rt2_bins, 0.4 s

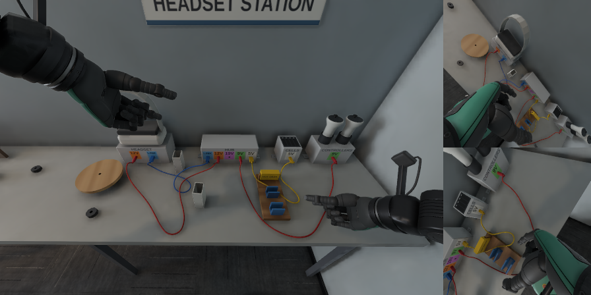R 380 -253 112, 41 78 -47, 29 -60 -75, 55, tips 15 -1 124, 15 96 126, 6 43 75, -10 40 66, -22 39 60. L 435 120 365, 29 -84 -46, -45 -54 71, 57, tips 15 2 124, 15 -96 125, 6 -44 74, -10 -40 66, -22 -40 59. Base. Head 0 35. Camera 135 0 521, 75 0 -66, 0 -100 0

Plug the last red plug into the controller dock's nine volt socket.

0 106 122 142 125 117 157 104 127 127 128 128 128 128 128 128 128 128 128 128 128 128 128 128 128 128 128 128 128 104 128 128 128 128 128 128 128 128 128 128 128 128 128 128 128 128 128 128 128 128
